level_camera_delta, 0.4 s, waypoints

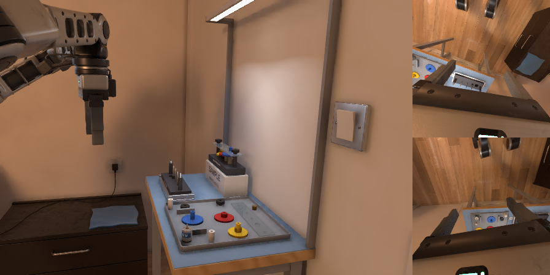R -232 116 629, 0 100 0, -44 0 90, 110. L -326 103 910, 0 100 0, -44 0 90, 110. Base. Camera 1168, 1 18 98, 100 -3 0

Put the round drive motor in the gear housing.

R502501501500500500500 L501501502500500500500 B597505561
